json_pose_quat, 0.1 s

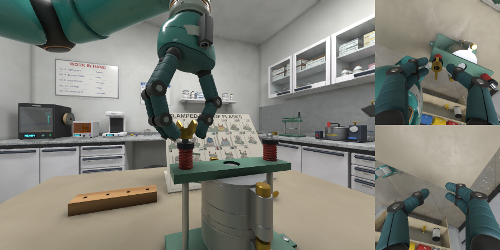R 560 -311 128, 0 0 -100, 89 -45 0, 32, tips 0 -25 145, 12 24 146, -12 24 147. L 354 97 208, -3 2 -100, 82 -57 -4, 35, tips 0 26 145, 12 -26 146, -12 -26 146. Base. Head 21 0. Camera 189 32 213, 93 36 0, 36 -93 0
{"right": {"position": [0.560, -0.311, 0.128], "rotation": [0.000, -0.851, -0.525, -0.003], "gripper": 0.032, "thumb": [0.000, -0.025, 0.145], "index": [0.012, 0.024, 0.146], "middle": [-0.012, 0.024, 0.147]}, "left": {"position": [0.354, 0.097, 0.208], "rotation": [0.016, -0.885, -0.465, 0.011], "gripper": 0.035, "thumb": [0.000, 0.026, 0.145], "index": [0.012, -0.026, 0.146], "middle": [-0.012, -0.026, 0.146]}, "base": [0.000, 0.000, 0.000], "head": [0.365, 0.002]}

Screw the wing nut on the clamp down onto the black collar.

{"right": {"index": [0.012, 0.024, 0.147]}, "left": {"position": [0.346, 0.095, 0.213], "rotation": [0.001, -0.885, -0.465, 0.000], "gripper": 0.052, "thumb": [0.000, 0.035, 0.145], "index": [0.012, -0.034, 0.146], "middle": [-0.012, -0.034, 0.146]}}
